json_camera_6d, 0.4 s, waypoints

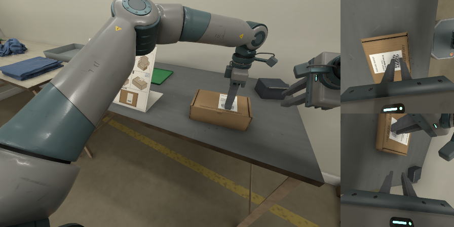R 396 -50 486, 15 20 97, 22 -96 16, 30. L 244 -37 600, 1 77 64, -33 61 -72, 18. Base. Head 20 39. Camera 438, 0 -78 -63
{"right": {"position": [0.396, -0.050, 0.486], "rotation": [-0.964, -0.192, 0.186, 0.223, -0.961, 0.163], "gripper": 0.030}, "left": {"position": [0.244, -0.037, 0.600], "rotation": [0.944, 0.207, -0.256, -0.329, 0.606, -0.724], "gripper": 0.018}, "base": [0.000, 0.000, 0.000], "head": [0.357, 0.681]}

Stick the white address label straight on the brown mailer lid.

{"right": {"position": [0.435, -0.070, 0.489], "rotation": [-0.963, -0.191, 0.189, 0.229, -0.951, 0.208], "gripper": 0.030}, "left": {"position": [0.217, -0.076, 0.576], "rotation": [0.944, 0.206, -0.257, -0.329, 0.598, -0.730], "gripper": 0.030}, "base": [0.000, 0.000, 0.000], "head": [0.357, 0.681]}
